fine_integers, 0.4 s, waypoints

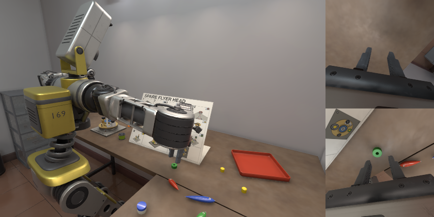R 246 -379 54, -17 7 -98, -36 -93 0, 42. L 380 514 147, 0 0 -100, -32 95 0, 40. Base. Camera -273 -723 453, 75 60 -28, 63 -78 1
24565,-37922,5381,-30400,5720,2800,4187,38018,51405,14672,5060,-31000,-72,3989,0,0,0

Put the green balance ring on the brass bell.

25007,-37621,1867,-30408,5722,2787,4187,38024,51403,14657,5057,-30999,-74,3989,-2,1,2
